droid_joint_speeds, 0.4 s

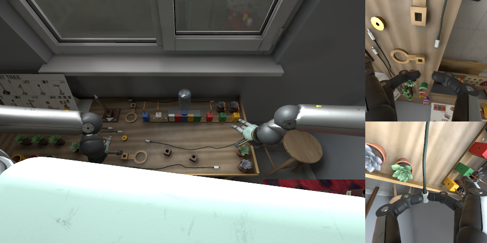R joints 88 56 -125 127 -53 -42 114, 428 -272 903, 35 -6 -93, 74 62 24, 6, tips 0 -14 128, 23 77 145, 0 9 130, -23 85 142. L joints 73 70 -121 132 -79 -46 165, 249 420 875, 2 37 -93, -99 -11 -7, 21, tips 0 20 129, 23 -103 129, 0 -18 130, -23 -103 129. Torso joints 846. Base. Camera 119 8 1554, 48 6 -88, 12 -99 0

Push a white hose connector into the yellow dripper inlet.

[-0.22, 0.50, 0.11, -0.18, 0.78, 0.41, -1.58, 1.00, 0.000, 0.010, -0.010, 0.000, 0.003, 0.000, 0.000, -0.015, -0.018, 0.000, 0.000, 0.000, -0.01, 0.00, 0.00, -0.01, 0.02, 0.00, -0.02, 0.84, 0.000, 0.000, 0.000, 0.000, 0.000, 0.000, 0.000, 0.000, 0.000, 0.000, 0.000, 0.000, 0.002, 0.000, 0.000, 0.000]
